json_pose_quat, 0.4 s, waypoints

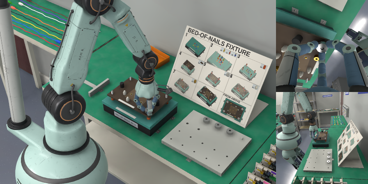R 300 -95 911, 0 0 -100, -99 17 0, 21, tips 0 -18 146, 17 9 147, -16 9 147. Base. Camera -673 -949 2081, 56 52 -64, 65 -76 -5
{"arm": {"position": [0.300, -0.095, 0.911], "rotation": [0.001, 0.645, -0.764, 0.001], "gripper": 0.021, "thumb": [0.000, -0.018, 0.146], "index": [0.017, 0.009, 0.147], "middle": [-0.016, 0.009, 0.147]}, "base": [0.000, 0.000, 0.000]}

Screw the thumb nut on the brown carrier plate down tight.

{"arm": {"position": [0.300, -0.096, 0.911], "rotation": [0.001, 0.776, -0.631, 0.001], "gripper": 0.023, "thumb": [0.000, -0.020, 0.146], "index": [0.019, 0.010, 0.147], "middle": [-0.018, 0.011, 0.147]}, "base": [-0.001, 0.000, 0.000]}
